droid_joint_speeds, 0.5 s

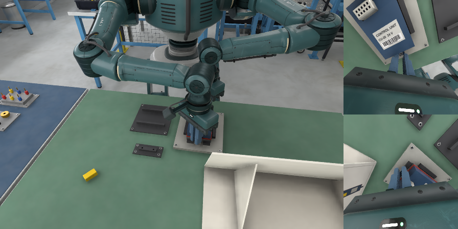R joints 78 13 -85 82 -103 90 124, 481 -11 894, 2 0 -100, -82 -57 -1, 8. L joints 85 24 -98 115 -98 84 -143, 346 38 894, -1 0 -100, -82 -57 0, 12. Torso joints 394. Base. Camera 910 -93 1400, -73 2 -68, 6 100 -3

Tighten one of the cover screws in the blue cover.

[0.08, -0.04, -0.11, -0.06, 0.10, -0.09, -2.17, 0.88, -0.12, -0.03, 0.12, -0.02, -0.06, 0.10, 2.17, 0.88, 0.000, 0.000, 0.000, 0.000]
